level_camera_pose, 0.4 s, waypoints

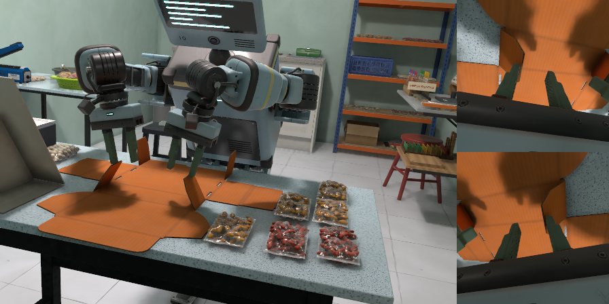R -221 302 1001, 21 98 -6, -94 21 26, 42. L -81 302 960, -20 98 6, -94 -21 28, 43. Base. Camera 382, 2 26 97, 100 -8 0
R445575500521598494406521526042 L480575490480598506406479528043 B500500500

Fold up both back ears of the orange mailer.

R448586499543590488414544524046 L476587491458590513414456525046
